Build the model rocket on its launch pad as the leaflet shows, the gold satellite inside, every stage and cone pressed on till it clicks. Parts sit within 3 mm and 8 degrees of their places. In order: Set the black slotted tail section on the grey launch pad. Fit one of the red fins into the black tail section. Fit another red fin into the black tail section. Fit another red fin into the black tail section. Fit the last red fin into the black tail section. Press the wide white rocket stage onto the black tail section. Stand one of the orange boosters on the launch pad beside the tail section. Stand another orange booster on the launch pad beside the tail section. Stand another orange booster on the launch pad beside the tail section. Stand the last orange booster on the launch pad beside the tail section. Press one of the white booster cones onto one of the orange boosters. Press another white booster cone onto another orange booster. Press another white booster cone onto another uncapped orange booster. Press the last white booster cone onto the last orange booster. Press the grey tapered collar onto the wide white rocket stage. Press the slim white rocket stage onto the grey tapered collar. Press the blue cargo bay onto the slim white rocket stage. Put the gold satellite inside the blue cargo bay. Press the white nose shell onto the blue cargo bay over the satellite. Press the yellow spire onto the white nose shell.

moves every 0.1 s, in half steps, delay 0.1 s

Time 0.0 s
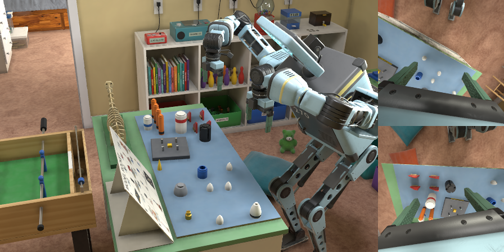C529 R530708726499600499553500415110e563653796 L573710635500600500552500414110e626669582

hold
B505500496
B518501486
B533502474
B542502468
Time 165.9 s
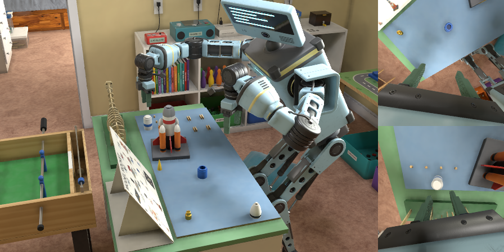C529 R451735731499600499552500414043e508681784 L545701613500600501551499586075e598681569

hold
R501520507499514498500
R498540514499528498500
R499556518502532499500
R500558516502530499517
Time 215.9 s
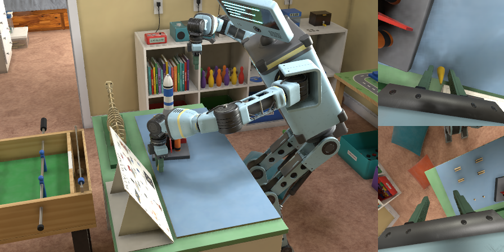C529 R510708789498600500511500401059e549672854 L471769645500600500534500406037e540694618

L500502500500500500464
L500500500
hold
hold
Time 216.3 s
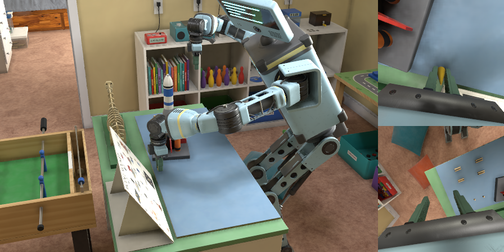C529 R510708789498600500511500401059e549672854 L471770645500600500534500406017e540694618

hold
hold
L500476500
L500450500
L500422500
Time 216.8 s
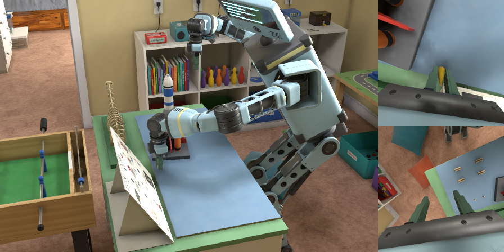C529 R510708789498600500511500401059e549672854 L471766645500600500534500406017e540693618

L501406501
L500396506
L502396510500498497500
L502396515501496499500
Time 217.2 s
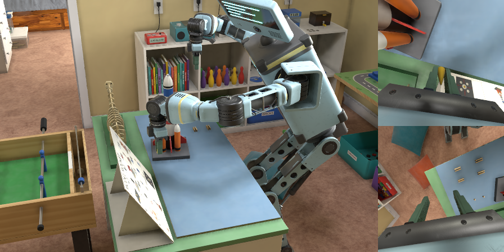C529 R510708789498600500511500401059e549672854 L472745646500600500534501406017e541684615

L506398524500494500500
L507400531500492500500e495446512
L509402538500492500500
L509404541500492500500
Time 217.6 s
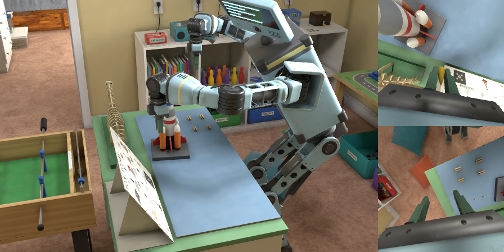C529 R510708789498600500511500401059e549672854 L473723651500600501539501408017e541673615

L511406542499492499500
L510404543500492500500
L510404543500492500500
L510404543500490500500
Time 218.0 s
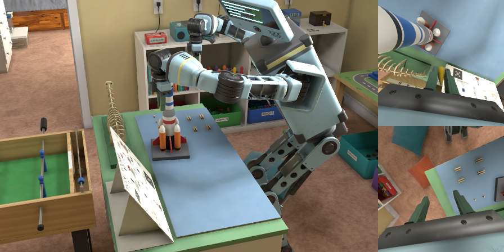C529 R510708789498600500511500401059e549672854 L475702660500600500544500410017e540663620

L510404543500490500500
L511406545500492500500e501438547
L511408545500492500500e506434551
L513414549500490500500e505444555
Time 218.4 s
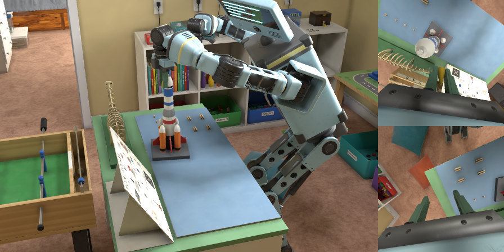C529 R510708789498600500511500401059e549672854 L478681670500600500550500414017e539651630

L513428552500488500500e502458555
L512462553500488500500e500476543
L511492548500490500500
L506514529
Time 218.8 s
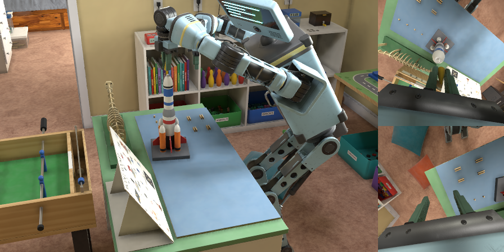C529 R510708789498600500511500401059e549672854 L480668681500600500557500418017e540642641

L502522513
L500518503
hold
hold
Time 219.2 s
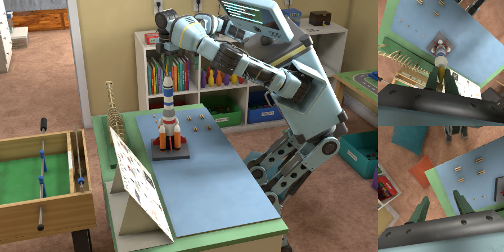C529 R510708789498600500511500401059e549672854 L481672684500600500558500419017e539643641

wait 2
L499508499
L500516497501500501500
L500518497
L500516500
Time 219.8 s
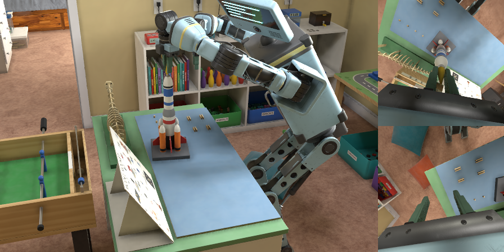C529 R510708789498600500511500401059e549672854 L481674684500600500558501419017e539644640

L500514503
L500514500
hold
hold
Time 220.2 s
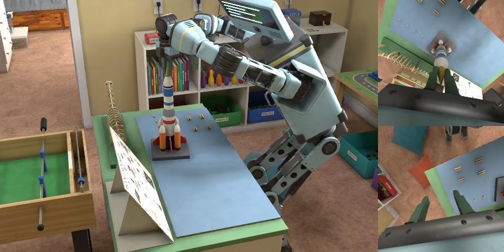C529 R510708789498600500511500401059e549672854 L481677684499600501558501419017e538645638

hold
L500514500
L500524500
L500532500
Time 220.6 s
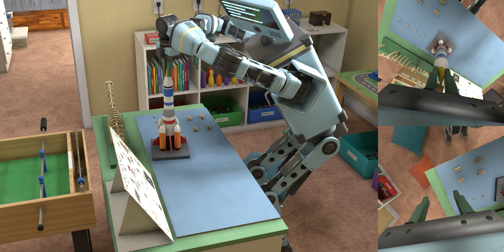C529 R511708789498600500511500401059e549672854 L481677684499600501558502419017e538645638

L497536500
L496538499
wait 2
L496522499
L496510499
